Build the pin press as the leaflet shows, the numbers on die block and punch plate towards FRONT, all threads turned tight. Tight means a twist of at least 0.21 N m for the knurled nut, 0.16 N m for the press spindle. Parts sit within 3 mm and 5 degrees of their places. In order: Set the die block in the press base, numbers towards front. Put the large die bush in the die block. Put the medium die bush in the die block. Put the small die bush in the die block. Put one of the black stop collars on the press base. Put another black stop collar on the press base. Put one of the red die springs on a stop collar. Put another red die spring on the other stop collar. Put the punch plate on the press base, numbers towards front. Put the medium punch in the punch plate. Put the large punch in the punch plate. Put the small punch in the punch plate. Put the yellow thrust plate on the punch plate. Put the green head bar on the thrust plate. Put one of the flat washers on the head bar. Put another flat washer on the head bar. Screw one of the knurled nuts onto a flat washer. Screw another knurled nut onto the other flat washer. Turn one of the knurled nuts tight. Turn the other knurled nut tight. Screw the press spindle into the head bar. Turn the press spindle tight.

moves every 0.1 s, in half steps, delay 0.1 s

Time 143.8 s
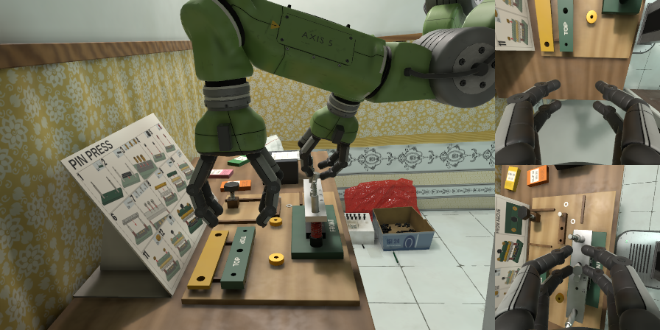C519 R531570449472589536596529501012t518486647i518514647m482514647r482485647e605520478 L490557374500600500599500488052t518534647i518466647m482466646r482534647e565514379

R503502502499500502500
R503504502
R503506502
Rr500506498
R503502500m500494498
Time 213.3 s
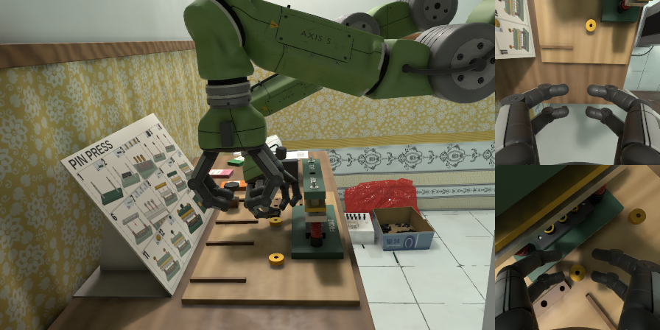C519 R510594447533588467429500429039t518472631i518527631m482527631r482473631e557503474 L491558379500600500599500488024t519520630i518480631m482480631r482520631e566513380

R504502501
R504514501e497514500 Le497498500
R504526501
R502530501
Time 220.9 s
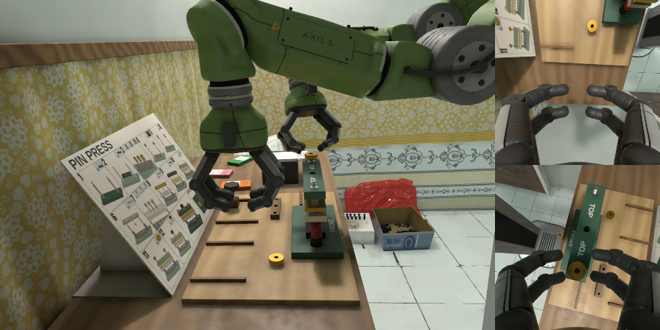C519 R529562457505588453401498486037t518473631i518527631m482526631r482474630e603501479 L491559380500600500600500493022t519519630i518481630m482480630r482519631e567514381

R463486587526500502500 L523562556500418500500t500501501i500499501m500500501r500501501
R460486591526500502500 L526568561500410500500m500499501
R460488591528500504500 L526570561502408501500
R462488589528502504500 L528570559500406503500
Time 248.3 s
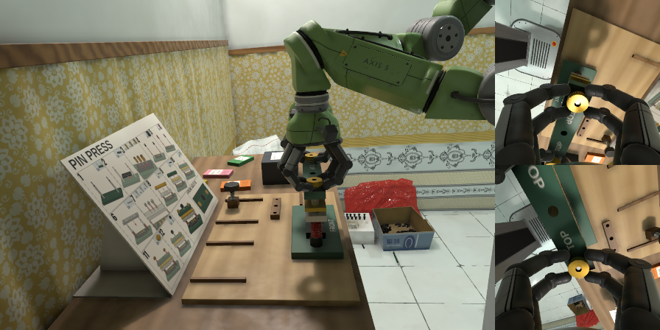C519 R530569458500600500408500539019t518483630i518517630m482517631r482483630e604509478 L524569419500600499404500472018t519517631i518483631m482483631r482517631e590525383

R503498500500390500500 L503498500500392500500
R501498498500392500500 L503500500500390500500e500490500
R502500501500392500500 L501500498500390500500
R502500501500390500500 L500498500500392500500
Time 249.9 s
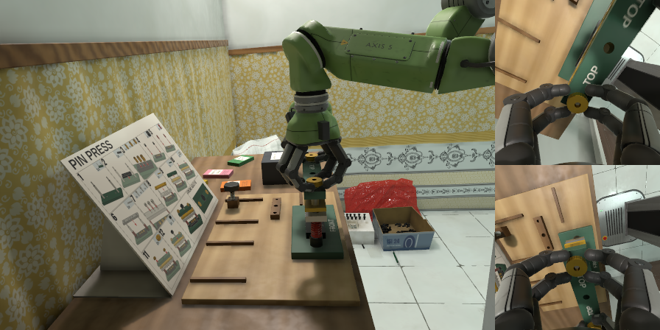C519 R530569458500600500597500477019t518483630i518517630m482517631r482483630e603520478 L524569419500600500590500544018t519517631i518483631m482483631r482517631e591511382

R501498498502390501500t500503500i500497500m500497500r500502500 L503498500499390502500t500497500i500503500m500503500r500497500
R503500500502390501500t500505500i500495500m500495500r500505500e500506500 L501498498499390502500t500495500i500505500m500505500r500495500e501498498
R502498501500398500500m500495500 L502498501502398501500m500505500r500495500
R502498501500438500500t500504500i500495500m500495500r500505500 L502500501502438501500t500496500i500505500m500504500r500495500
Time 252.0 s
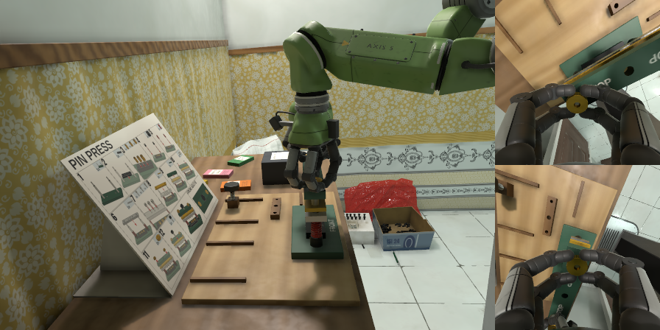C519 R530569458500600500600500508006t518488630i518510630m482509630r482491630e603520478 L524569419500600500572500570005t519510629i518489630m482490630r482510630e592512382

R501500498500620500500t500503499i500498499m500498499r500502499 L500500500500620500500e497522500
R503500500500618500500i500497499m500497499r500503499 L502500501500618500500
R504500498500618500500t500504498m500496498 L502500501500618500500m500502499r500497498
R503500500500620500500m500497499 L502498501498620499500i500502499r500497499
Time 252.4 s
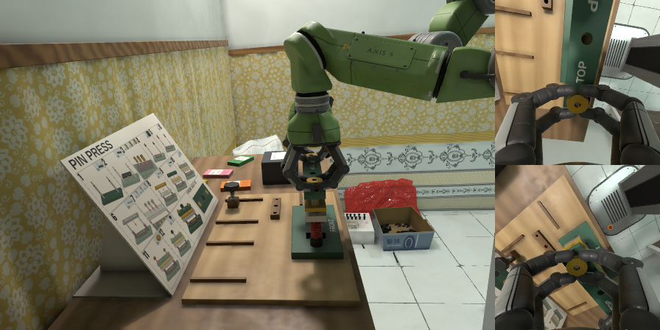C519 R529569458500600500569500428005t518488631i518509630m482508630r482491630e603516478 L524570419500600500599500488004t519510629i518490630m482491629r482510630e591516382

R503500500500618500500t500503498m500498499 L502498501498620499500
R504500498500618500500i500499500m500499500r500502499 L502500501500620500500
R504500498499618502500t500502499r500501499 L503500500500618500500
R506500499499618502500 L503500500500618500500m500501500r500497499
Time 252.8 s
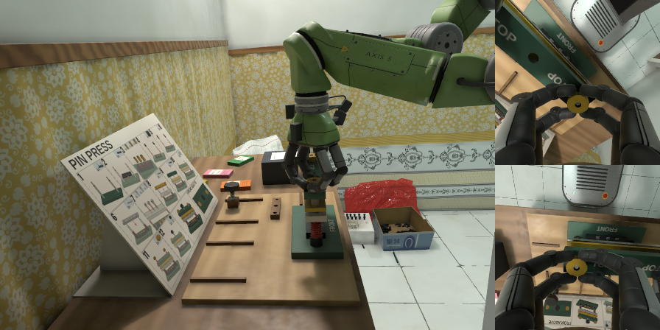C519 R529569458500600501487500401005t518489630i518509630m482508630r482491630e603512478 L524570419500600500553500415004t519510630i518490630m482492629r482510630e591519382

R506500499500618500500i500500499m500500499 L503500500500618500500t500500499
R504500498500618500500t500501500r500501500 L503500500500618500500i500501499r500498499
R504500498500618500500i500500499 L503500500498618499500
R504500498499618502500t500501499i500499500 L503500500498618499500t500499500i500502499r500497498
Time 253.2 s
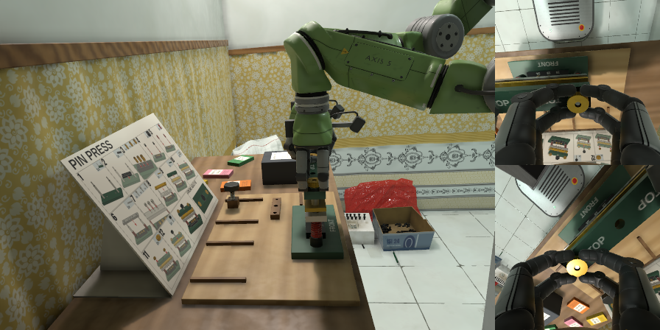C519 R529569459500600501415500448005t518489630i518510630m482509630r482491630e604507478 L524570419500600500467500405005t519511629i518490630m482491629r482510630e591522382

R504500498499618502500m500498499r500501499 L501500498500618500500m500502499r500496498
R505500496500618500500i500498500m500497499r500501499 L500500500500618500500i500503499
R504500498500618500500t500502499e500490500 L502500501500618500500e492530504
R502500497500618500500i500497499 L502500501500618500500
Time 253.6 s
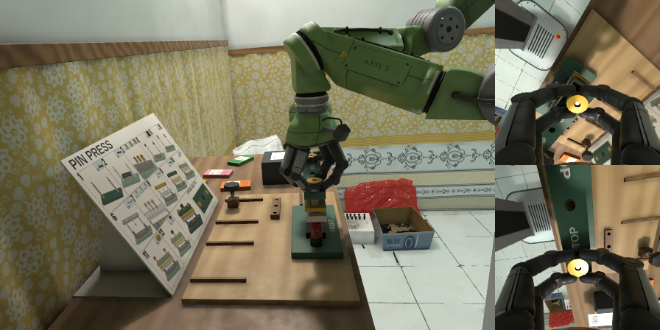C519 R530569459500600500406500534005t518489630i518510631m482510630r482492629e604504478 L524570419500600500406500466004t519510629i518490630m482492629r482509630e590525383

R502500497500618500500 L500500500500618500500
R502500497499618502500 L502498501500618500500i500502499r500498499
R502500497499618502500t500501500i500499499m500498499 L502500501500618500500t500501500m500501499r500499499
R504500498500616500500t500499500i500499500m500499500 L502500501500616500500t500503500i500498499m500497500r500502500
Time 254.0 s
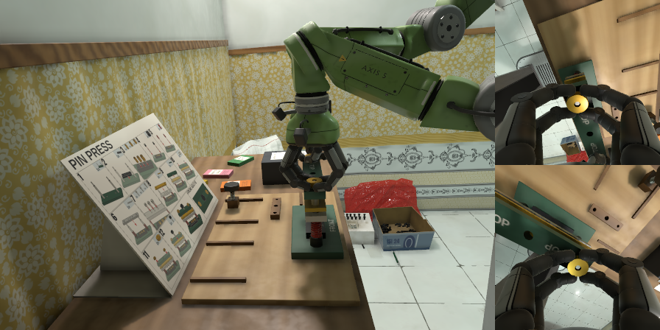C519 R530569458500600500467500594005t518490630i518510630m482510630r482492629e604503478 L524570419500600500414500552004t519510629i518490630m482491629r482509630e589530383

R504500498500592500500i500501500m500501500r500499500 L503500500500592500500t500506501i500495500m500493501r500506501
R504500498500544500500t500498500i500502500m500502500r500498500 L503500500500544500500t500506502i500494501m500493502r500507501
Rt500497500i500503500m500503500r500497500e497548500 Lt500504501i500495501m500493501r500506501
Rt500497500i500503500m500503500r500496500 Lt500503501r500505501
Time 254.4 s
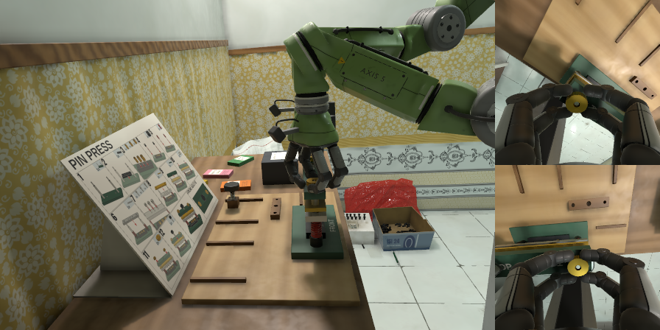C519 R530569458500600500518500598008t518488630i518512630m482511630r482490629e604503478 L524570419500600500452500588015t519515630i518485630m482485630r482514630e588532384

R503500500t500495500i500506500m500506500r500493500 L501500498i500499500
Rt500497500i500506500r500494501 Lm500499500
Ri500505500r500496501 Lm500501500
R502498501500472500500i500502500e500516500 L503500500500472500500t499501500m500501500
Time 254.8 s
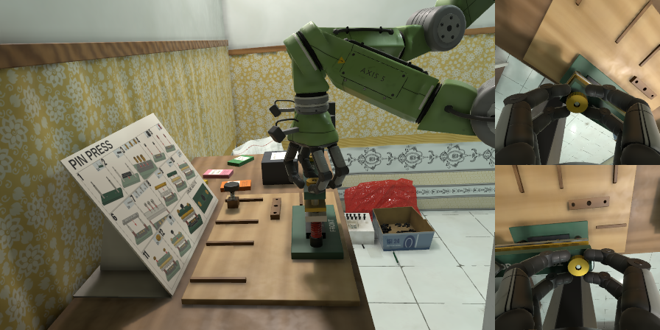C519 R530569458500600500518500598018t518483630i518517630m482517630r482484630e604503478 L524570419500600500452500588018t519517630i518483630m482482630r482517631e588532384

R500498500500428500500t500500501i500499500m500500501 L503500500500428500500
R501500498500398500500 L501500498500398500500
R503500500502390501500 L500500500500390500500t500499500
R503498500502390501500 L503500500499390502500
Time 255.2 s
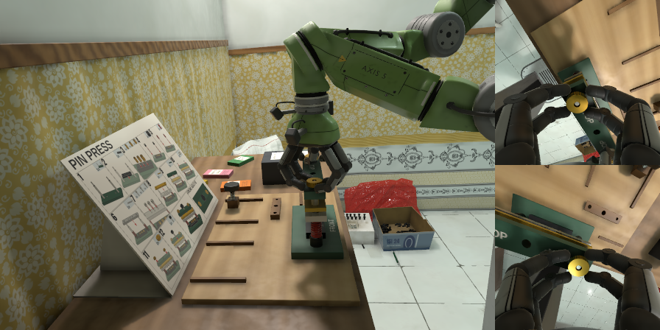C519 R530569458500600500463500593018t518483631i518517630m482517631r482483630e604506478 L524570419500600500412500548019t518518630i518483630m482483630r482518631e589530383

R503498500500392500500 L503500500499392502500
R501500498500392500500e496522499 L503498500500392500500
R500500500501390498500 L501498498500390500500r500500501
R500500500501390498500 L500500500500390500500r500499500
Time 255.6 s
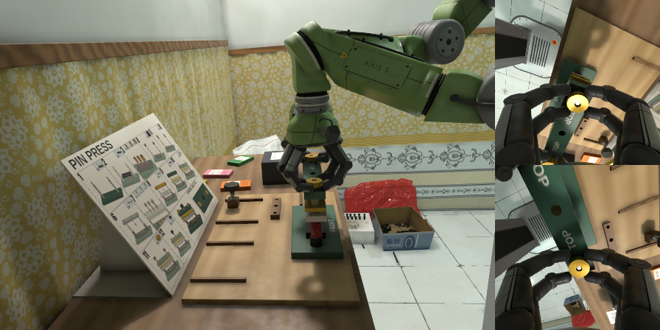C519 R530569458500600500407500536018t518483631i518517630m482517631r482483630e604510478 L524570419500600500405500468018t518517630i518483630m482483630r482518631e590526383

R503500500500390500500 L502500501500390500500e501488498
R503498500500390500500 L503500500500390500500
R503500500500390500500 L503498500500390500500
R500500500500392500500 L503498500502392501500
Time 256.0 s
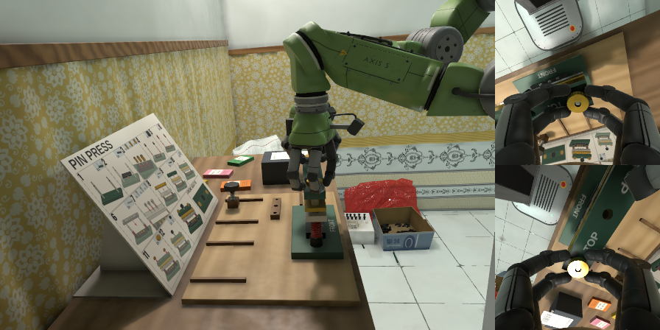C519 R530569458500600500411500455018t518483631i518517630m482517631r482483630e604514478 L524570419500600499460500408018t518517630i518483630m482483630r482517631e590523383

R502500501501392498500 L501500498500392503500
R501498498500390500500 L501500498500390500500e501488498
R503500500500390500500 L501498498500390500500
R502500501500390500500 L502498501500392500500
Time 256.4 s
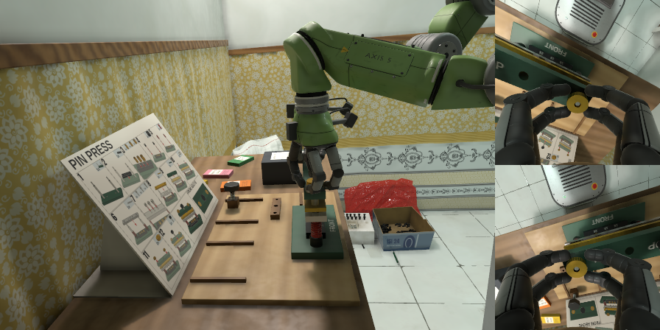C519 R530569458500600500473500404018t518483631i518517630m482517631r482483630e603517478 L524570419500600500540500409018t518517630i518483630m482483630r482517631e591520382

R502498501500390500500 L502498501500392500500
R503498500500390500500 L503498500502390501500
R501500498500392500500 L501498498500390503500
R501500498502390501500 L501500498500390500500
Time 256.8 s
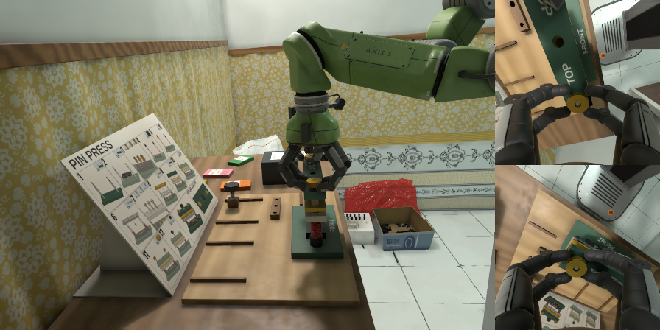C519 R530569458500600500553500415018t518483631i518517630m482517631r482483630e603520478 L524569419500600500595500468018t518517630i518483630m482483630r482517631e591516382

R503500500502390501500 L503500500500390500500
R502500501500392500500 L502498501499390502500
R502500501501390498500 L503498500499390502500
R501498498500390500500 L503498500502392501500
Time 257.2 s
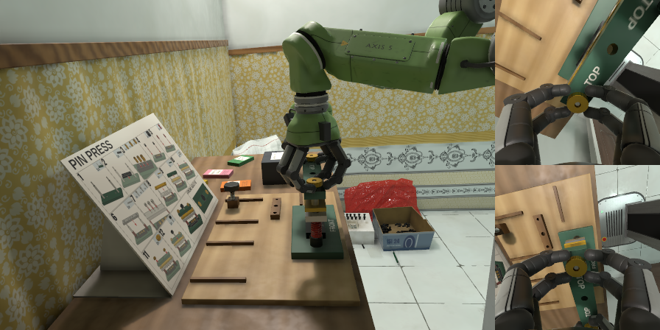C519 R530569458500600500598500481018t518483631i518517630m482517631r482483630e602524478 L524569419500600499588500548018t518517630i518483630m482483630r482517631e591511382

R501498498500390500500t500501500m500499500 L503498500502392501500r500499500
R503500500502392501500t500505500i500495501m500495500r500504501 L501498498500390500500t500495500i500505500m500505500r500495500
R503500500500392500500i500495501 L500500500500390500500
R502500501500418500500t500504500i500495500m500495500r500505500 L503500500499420502500m500505500r500495500
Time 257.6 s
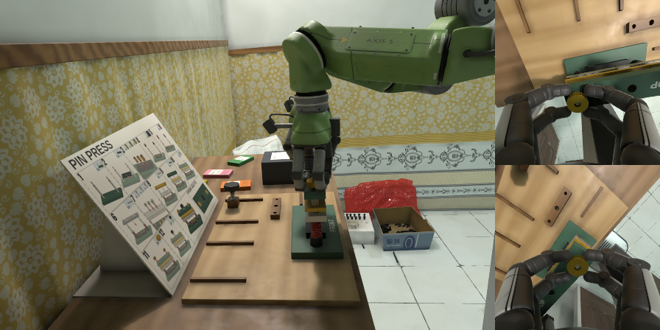C519 R530569458500600500580500560013t518486631i518515631m482515631r482485631e601527478 L524569419500600500524500597014t518514631i518485630m482485630r482514631e592507382

R502498501500464500500t500502498i500495497m500495497r500504497 L502498501499464502500t500501500i500501500m500501500r500499500
R503498500500492500500t500506494i500487491m500488492r500512492 Lt500497497i500508495m500508495r500492495
Rt500511491i500481486m500482487r500518487 Lt500492494i500514491m500515490r500485490
Rt500509494i500486491m500488492r500512492 Lt500493495i500512493m500513492r500487492
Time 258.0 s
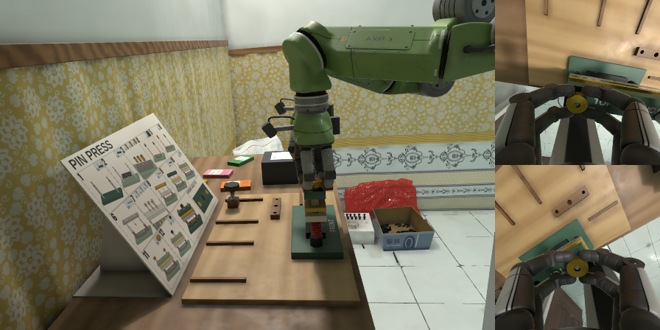C519 R530570459500600500561500579004t518489629i518509628m482507627r482492627e601528478 L524570419500600499498501600006t518512629i518490629m482489629r482511630e592505382

R502496497500532500500t500509496i500488495m500490496r500510496 L503496500502530501500t500495497i500508495m500509494r500490494
R502496497499576502500t501507497i500490495m500491496r500509496 L500496500502576501500t500494498i500509496m500509496r500490495
R502496497500604503500t501506498i500492497m500492497r500507498 L500496500500604500500t500496499i500507498m500507498r500493497
R502498497502614501500t500504498i500494497m500494497r500505498 L500496500500612500500t500495499
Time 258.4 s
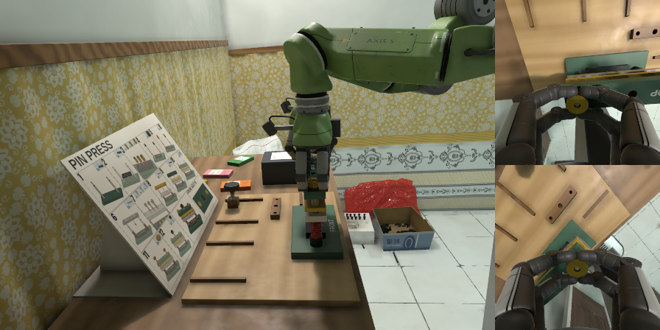C519 R530570458500600500585500552001t519491629i518507628m482507628r482493627e602527478 L524570419500600500534500594000t518509628i518493627m482493628r482507628e592506381

R501500498500616500500t500502499i500497498m500497499r500502499 L500498500500614500500r500494497
R501500498500616500500t500501500i500498499m500499500r500501500 L500498500500614500500t500496499i500505498m500505498r500495498
R503500500500616500500t500500499i500499500m500500501r500500501 L502500501498614499500t500497499i500503499m500503499r500497499
R503500500500614500500t499500500i500501500m500501500r500499501 L502500501498612499500t500498500i500502500m500502500r500498500
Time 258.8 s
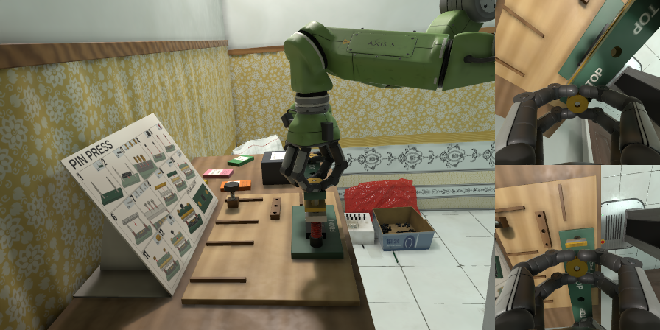C519 R530569458500600500595500469002t519490630i518508629m482507629r482492629e602523478 L524570419499600500593501536001t518509630i518492629m482493629r482508629e592509381

R503500500500614500500i500501500m500501500 L502500501501612498500t500499500i500501500m500501500r500499500
R503500500500612500500t499500500m500502500r500499500 L500500500501614498500r500498500
R503502500500612500500t500505497i500495497m500495497r500505497 L502500501498614499500t500494497i500508496m500508496r500491496
R503502500500612500500t501511493i500487491m500487491r500513491 L503502500497612500500t500488493i500516490m500515490r500483489
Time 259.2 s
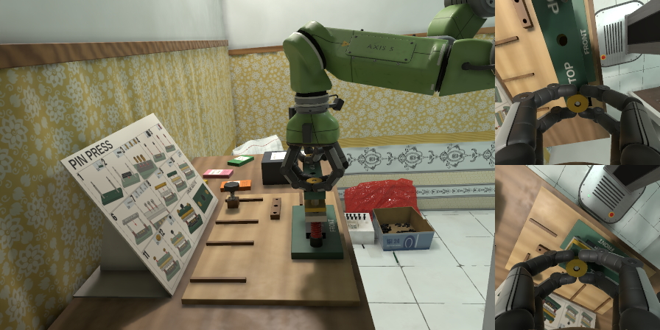C519 R530569458500600500540500408005t518488630i518509629m482509629r482491629e603519478 L524569419500600500589500454003t518510630i518491630m482492630r482509630e592512382

R503500500500612500500t501516489i500480485m500479485r500520486 L503502500500612500500t500484488i500522483m500522483r500477482
R503500500499614502500i500481487m500481487 L503500500500612500500t500485489i500521484r500477483
R504498498500614503500t499514491i500481487m500481487r500519488 L500498500500614500500t500487491i500520486m500520485
R506496499502614501500t499511493i500481488m500481488r500519488 L500498500498614499500
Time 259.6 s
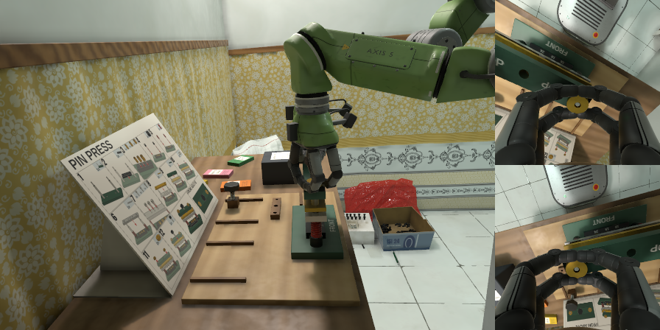C519 R529570458500600500457500410000t519494627i518505627m482505627r482494627e603515478 L524570419499600500524500403000t518506628i518495628m482495628r482505629e592516382

R504498498500600500500t499512493i500481487m500480487 L500498500498600499500
R504498498499580502500i500481486m500479486r500519487 L500498500500580500500
R504498498499568502500t500513491i500480485r500520486 L500498500500568500500
R504500498500566500500 L502498501500566500500
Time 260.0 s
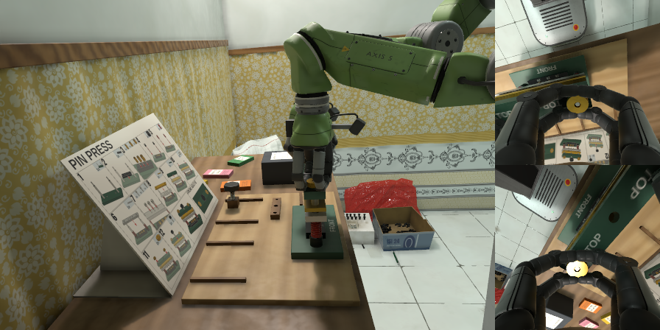C519 R529570458500600500409500459000t518495628i518504628m482506628r482495628e604511478 L524570419500600500456500410000t518505628i518495628m482495628r482505629e591518382

R504500498500564500500 L502498501500566500500t500487491i500521485m500521485r500478484
R504500498500564500500t500514491m500478484r500520485 L500498500500566500500
R504500498500566500500 L500498500498564499500
R504500498500566500500 L502498501498564499500
